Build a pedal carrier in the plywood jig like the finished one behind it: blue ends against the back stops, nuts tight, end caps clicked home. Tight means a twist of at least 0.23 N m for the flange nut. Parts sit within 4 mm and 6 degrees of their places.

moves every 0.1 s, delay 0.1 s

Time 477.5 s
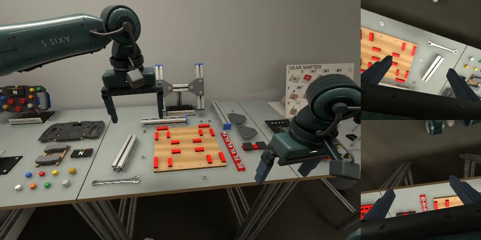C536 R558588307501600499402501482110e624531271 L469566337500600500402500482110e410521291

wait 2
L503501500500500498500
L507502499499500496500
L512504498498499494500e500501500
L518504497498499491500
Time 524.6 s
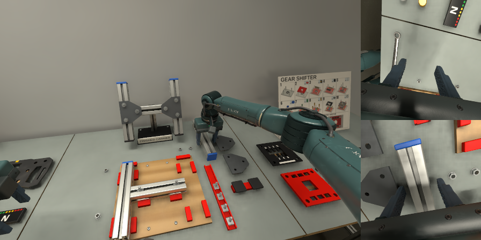C536 R527631378501600499402501480063e569561319 L400603292500600500482500598058e362548226

R500505500
hold
hold
hold
R500500500500500500460
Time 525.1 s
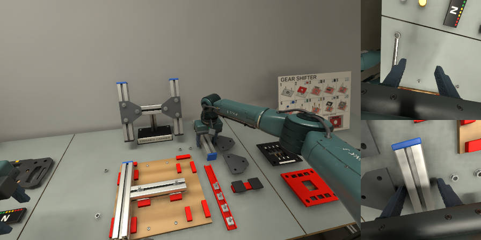C536 R527633378501600499402501480063e568562319 L400603292500600500482500598058e362548226

R500500500500500500460
R500500500500500500460
R500500500500500500460
R500500500500500500460
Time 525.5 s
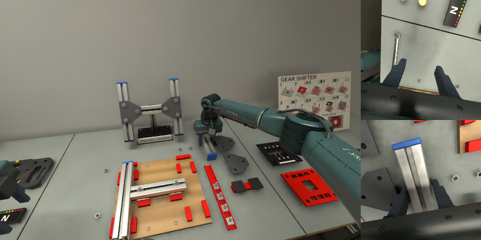C536 R527633378501600499402501480040e568562319 L400603292500600500482500598058e362548226

R500500500500500500490
R500500500500500500490
R500500500500500500490
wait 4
R500492500
R499485499500501500500
R497478496501511500500
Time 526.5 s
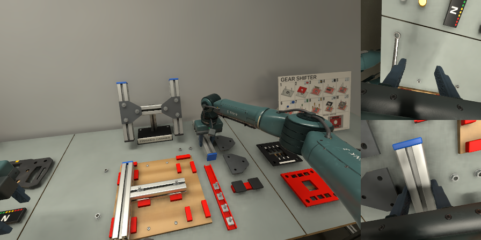C536 R527633378501600499402501480040e568562319 L400603292500600500482500598058e362548226

R494477490501523500500
R491482484501537500500
R489490479501547500500
R487494476501552500500
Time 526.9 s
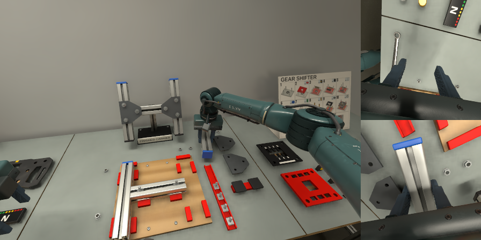C536 R525625374501600499401502511040e572559318 L400603292500600500482500598058e362548226

R487494475500554501500
R486494475500554501500
R487495475501554500500
R487495475501554499500
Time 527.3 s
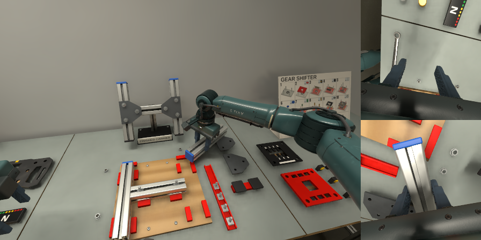C536 R520623365501600499430501571040e576560317 L400603292500600500482500598058e362548226

R488494475500554500500
R488494476500554500500
R488495476500554500500
R487495475500554499500
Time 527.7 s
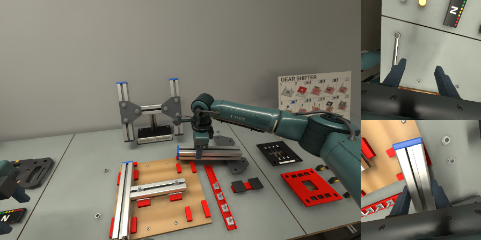C536 R514621354500600500510500599040e578562316 L400603292500600500482500598058e362548226

R487495475500554499500
R487495475499553499500
R488495477499551500500
R490495480500544500500
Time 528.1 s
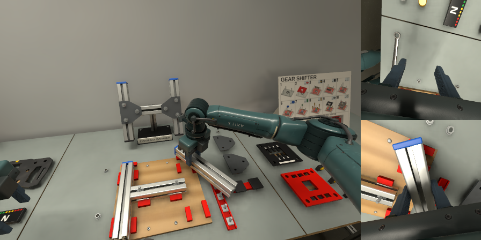C536 R509620344500600500577500563040e578565315 L400603292500600500482500598058e362548226

R493496485500533500500
R496496491499518500500
hold
hold
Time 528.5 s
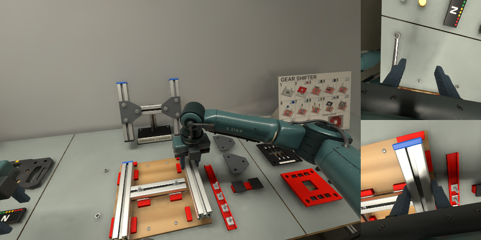C536 R505619337500600501598500519040e577567315 L400603292500600500482500598058e362548226

R500499500
hold
R499499500499500499500
R499503500499500498500
R499509499500500496500
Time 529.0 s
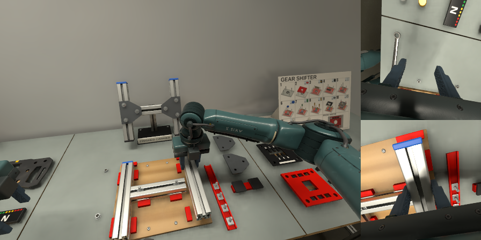C536 R505619337501600500598499519040e576567315 L400603292500600500482500598058e362548226

R500515499500500495500
R500516499500500494500
R499514500500500495500
R499509500
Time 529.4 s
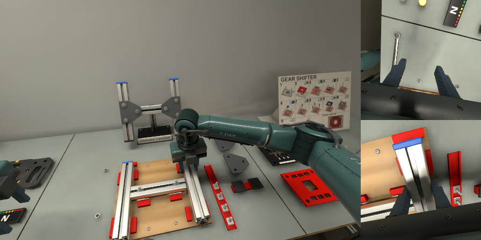C536 R505625337507600501598493519040e573569316 L400603292500600500482500598058e362548226

R499504499499500500500
R499501499499501502500
R499501500499501504500
R499502500498500507500
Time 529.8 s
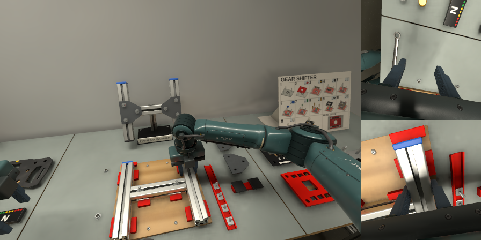C536 R505628337508600501598491519040e572570316 L400603292500600500482500598058e362548226

R499505500498500507500
R500506500
R499503501
R499501502
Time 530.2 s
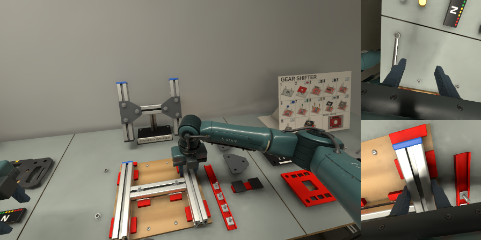C536 R504630337501600500598499519040e575571314 L400603292500600499482501598058e362548226

R500500502
hold
R500500501
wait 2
R500502501500500500518
hold
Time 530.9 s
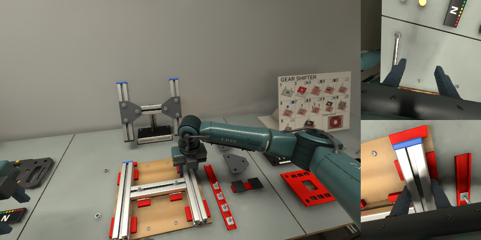C536 R504630338501600500598499519040e575572314 L400603292500600500482500598058e362548227

hold
R500500500
hold
hold
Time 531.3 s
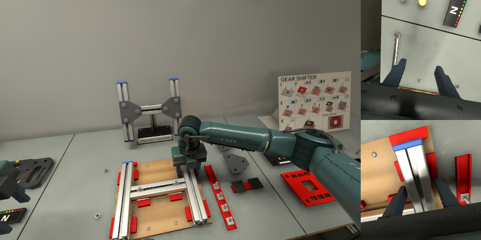C536 R504631338501600500598499519058e575572314 L400603292500600500482500598058e362548227

R500493500
R500480500
R510476496500500500468
R527483489
R544490482e544489484
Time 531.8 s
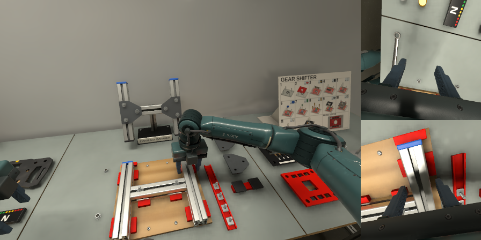C536 R504625338501600500598499519058e576569314 L400603292500600500482500598058e362548226

R552491478
R547495481
R533505486
R517509493
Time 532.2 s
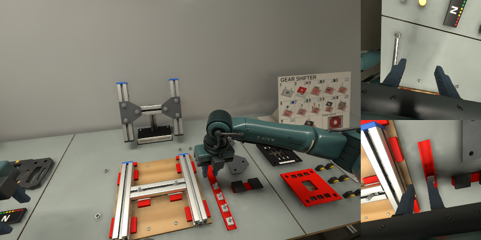C536 R524621330500600500598500519026e595565306 L400604292500600500482500598058e362548227

R507506497
hold
hold
hold
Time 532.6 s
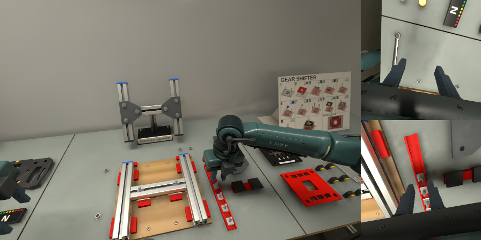C536 R529623328501600499598499519026e599565303 L400604292500600500482500598058e362548226

R500509500
R500518500
R500521500
R500518500
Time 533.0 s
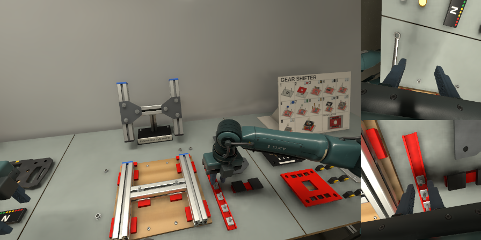C536 R529628328501600499598499519026e599567303 L400604292500600500482500598058e362548226

R500512500
hold
R500501500
R500500500500500500474
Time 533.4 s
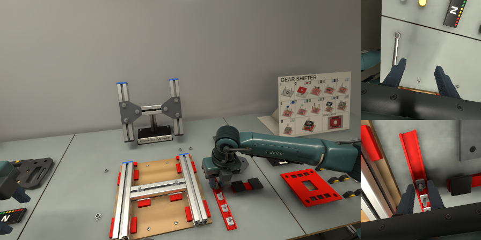C536 R529632328501600499598499519026e599569302 L400604292500600500482500598058e362548226

hold
hold
hold
hold
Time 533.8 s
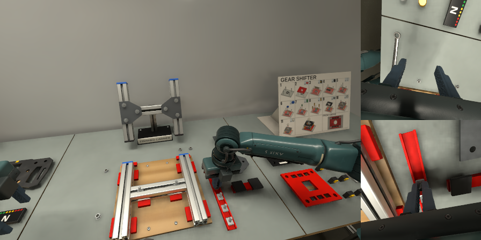C536 R529632328501600499598499519007e599569302 L400604292500600500482500598058e362548226

hold
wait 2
R500492500
R499483499500499500500
R498473494500494500500
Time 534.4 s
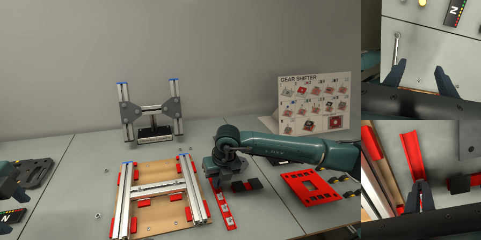C536 R529630328501600499598499519006e599568302 L400604292500600500482500598058e362548226

R496468485500487500500
R490471465500471500500
R485478447500456500500
R482490436499447499500e489500509
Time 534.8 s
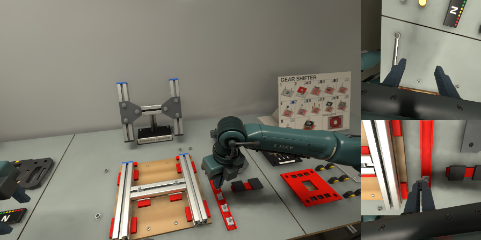C536 R526618317501600500588500547006e600564303 L400604292500600500482500598058e362548226

R480499436499444499500e480504514
R474504443499443500500e468508519
R468505452499443500500e456511523
R461506463499444500500e444510524
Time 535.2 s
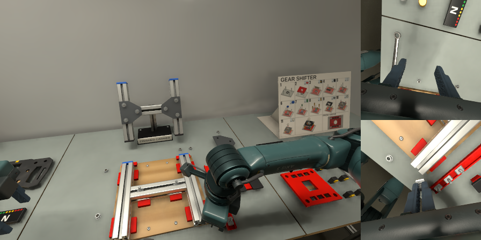C536 R518617295501600500537500593006e591566308 L400604292500600500482500598058e362548227

R455506472499444500500e438507522
R450506481500444501500e435502517
R446506487500444501500
R442506493500444501500
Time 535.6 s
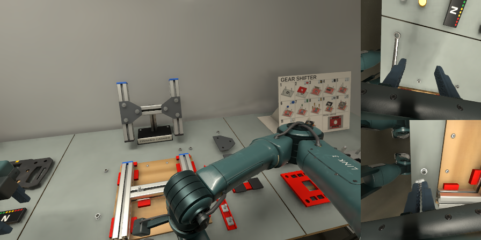C536 R497620282501600500448501586006e566568317 L400604292500600500482500598058e362548227

R440505497499444500500
R438505501500444500500
R439505504500446501500
R448504506500455501500
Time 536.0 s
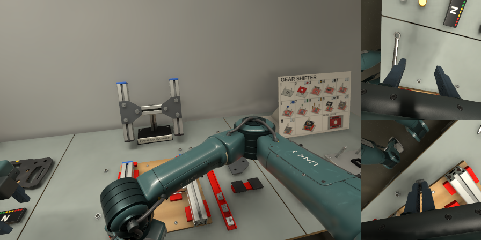C536 R472622281501600500402501522006e540565319 L400603292500600500482500598058e362548227

R461503506500467501500
R478501504500482501500
hold
R500500501500499500500 L500500500
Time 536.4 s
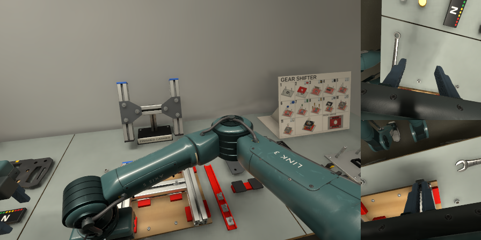C536 R459623283501600500402501482006e526562316 L400604292500600500482500598058e362548227

hold
hold
R500500500
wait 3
R501500500
hold
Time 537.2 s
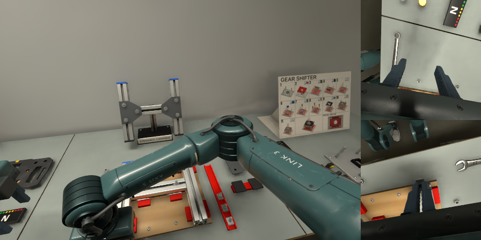C536 R459623283501600500402501482006e525562316 L400604292500600500482500598058e362548226

hold
hold
R499500502
R498500504
R498500506
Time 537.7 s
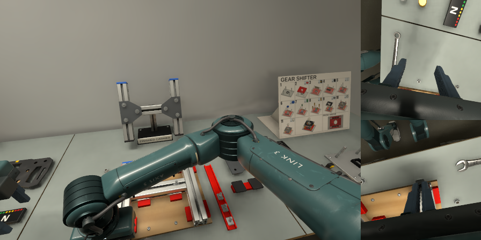C536 R459623283501600500402501482006e526562316 L400604292500600500482500598058e362548226

R499500506
hold
R500500502500500501500
hold
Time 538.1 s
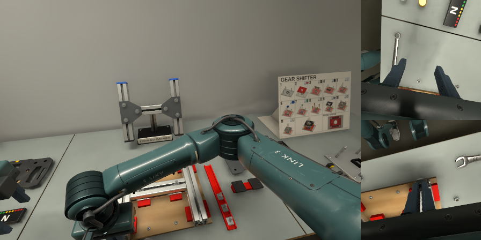C536 R458623285501600500402501482006e526562316 L400604292500600500482500598058e362548226

R500500500
R499500501
R498500509
R497500518
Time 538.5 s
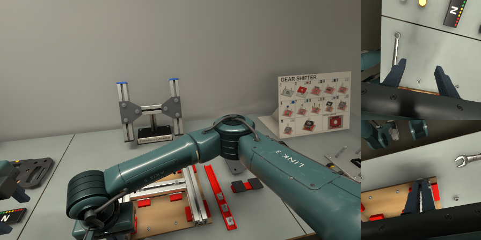C536 R458623286500600500402500481006e526562316 L400604292500600500482500598058e362548226

R495501529
R493501535
R493501539
R492501541
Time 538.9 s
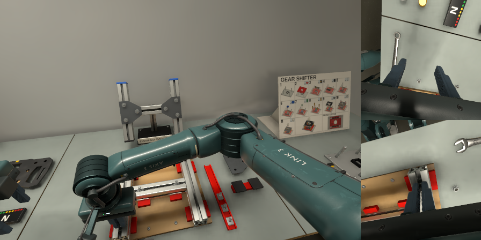C536 R456623296500600500402500481006e528561317 L400603292500600500482500598058e362548227

R492501542
R492501541
R493501538
R494501534
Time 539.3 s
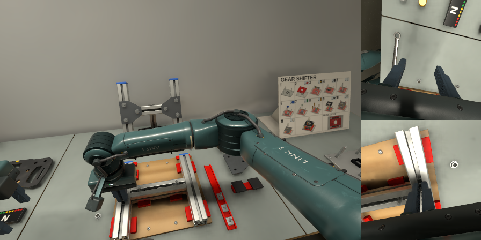C536 R453623313500600500402500481006e527559317 L400604292500600500482500598058e362548227

R496501524
R497501513
R498501506
hold
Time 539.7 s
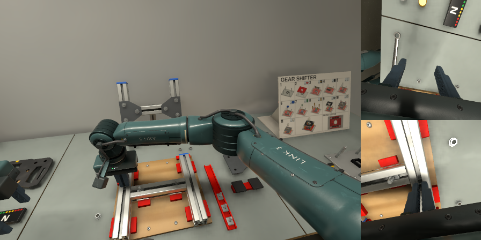C536 R451624324500600500402500481006e525559316 L400604292500600500482500598058e362548227

hold
hold
R500501500500500500516
hold
hold
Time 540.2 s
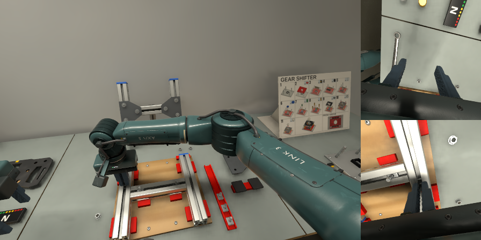C536 R451624325500600500402500481008e524559316 L400603292500600500482500598058e362548227

R500500499
R500495499
R500487500
R506480500500500500504
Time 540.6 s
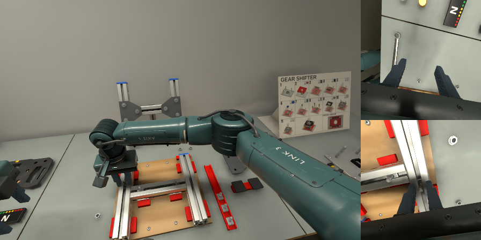C536 R451623324500600500402500481022e525558316 L400603292500600500482500598058e362548226

R516475499
R532479498
R551489497
R564500496
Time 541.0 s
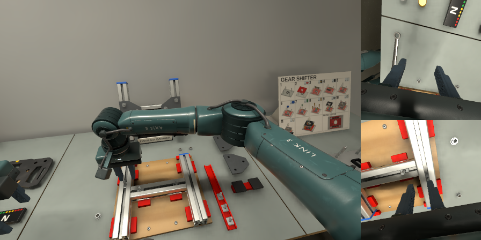C536 R455615324500600500402500481026e532554319 L400604292500600500482500598058e362548226

R569505495
R569507495
R569507495
R569508495
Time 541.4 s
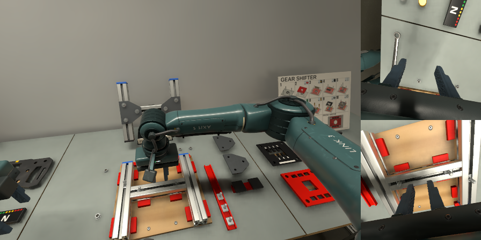C536 R485615322500600500402500481026e559554321 L400604292500600500482500598058e362548226

R569508495
R568508495
R567507495
R556509495
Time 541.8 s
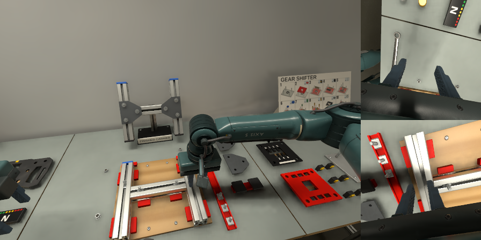C536 R513618320500600500402500481026e588554313 L400604292500600500482500598058e362548226

R539514497
R521514498
hold
R501502500
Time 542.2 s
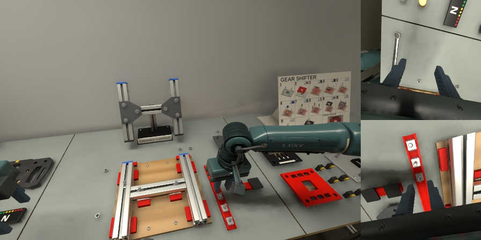C536 R531622318500600500402500481026e603554303 L400603292500600500482500598058e362548226

hold
hold
R500509500
R500518500
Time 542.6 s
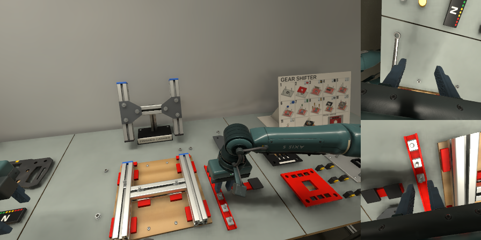C536 R531623318500600499402500481026e603554303 L400604292500600500482500598058e362548226

R500521500500499500500
R500518501
R500511500
R499505500
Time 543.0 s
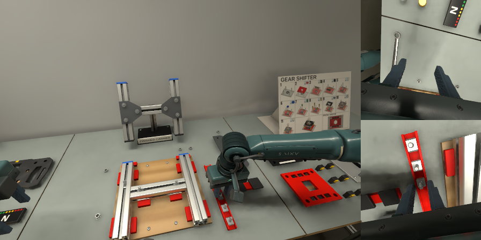C536 R531630318501600499402500480026e602558303 L400604292500600500482500598058e362548226

hold
hold
R500500500500500500474
hold
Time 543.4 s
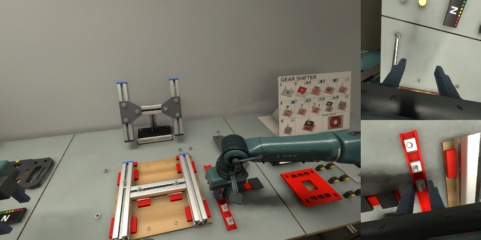C536 R531632318500600500402500480026e602558303 L400604292500600500482500598058e362548226

hold
hold
hold
hold
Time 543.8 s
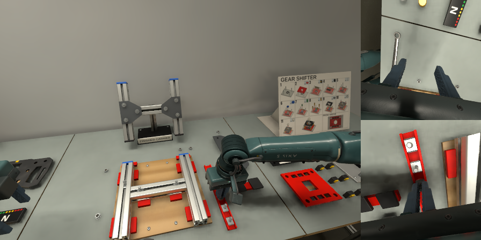C536 R531632318500600500402500480006e602558303 L400604292500600500482500598058e362548226

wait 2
R500492500
R500483500
R496475498
R489471495
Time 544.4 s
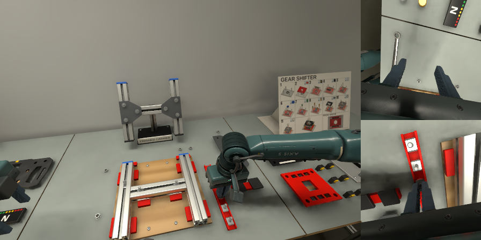C536 R531629318500600500402500480006e602557303 L400604292500600500482500598058e362548226

R473470487
R458474479
R448483474
R444492473
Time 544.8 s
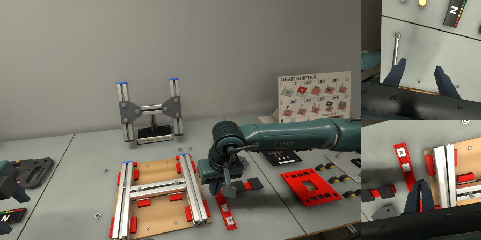C536 R521617314500600500402500481006e595554309 L400603292500600500482500598058e362548226

R443498472499501500500e438503526
R443501472e435504520
R443501472
R443501471
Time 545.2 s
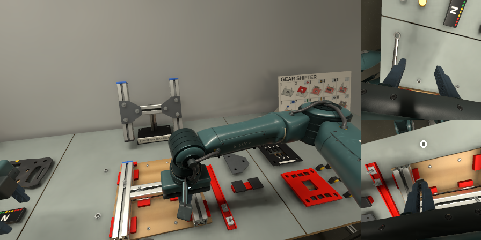C536 R497615302501600499402501481006e569555320 L400603292500600500482500598058e362548226

R443501472
R443502472
R446505473
R452510476
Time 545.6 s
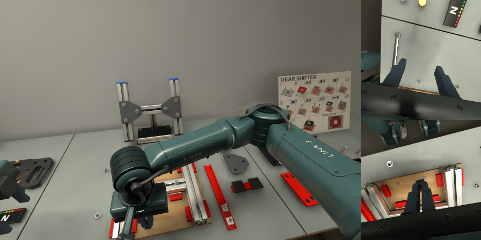C536 R476615292501600499402501481006e541558320 L400603292500600500482500598058e362548226

R468517484
R484522492
R495516499
R499506500
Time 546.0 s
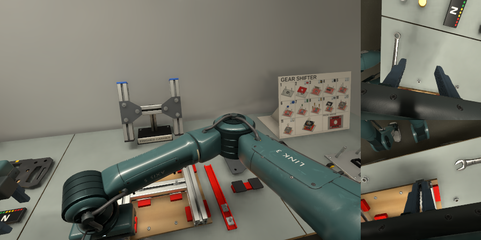C536 R459622283501600499402501481006e526562316 L400603292500600500482500598058e362548227

hold
hold
R499500505
R498500509
R499500508
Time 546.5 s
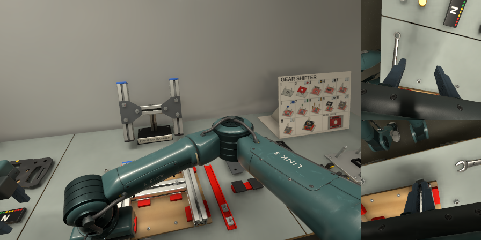C536 R458623284501600499402500481006e526563316 L400603292500600500482500598058e362548226

R500500503501500500500
hold
hold
R498500509
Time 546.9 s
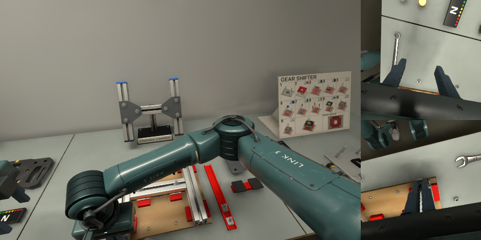C536 R458623286501600500402501481006e526562316 L400603292500600500482500598058e362548226

R496501520
R494501532
R493501538
R493501539
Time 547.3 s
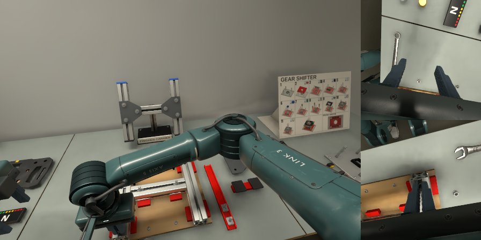C536 R457623293501600500402501481006e527561316 L400603292500600500482500598058e362548227

R494501536
R495501526
R497501516
hold
